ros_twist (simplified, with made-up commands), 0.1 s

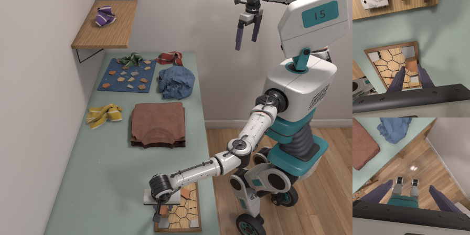R 371 -30 374, 0 0 -100, 0 -100 0, 128. L 106 781 54, 20 -19 -96, 68 73 0, 42. Base. Camera -358 1149 1060, 54 -51 -67, -68 -73 0

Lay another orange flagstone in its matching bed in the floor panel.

right_twist: {linear: {x: 0.000, y: 0.000, z: 0.000}, angular: {x: 0.00, y: 0.00, z: 0.00}}
right_gripper: {position: 0.128}
left_twist: {linear: {x: 0.002, y: 0.011, z: -0.023}, angular: {x: 0.00, y: 0.00, z: 0.00}}
left_gripper: {position: 0.032}
cmd_vel: {linear: {x: 0.000, y: 0.000}, angular: {z: 0.00}}
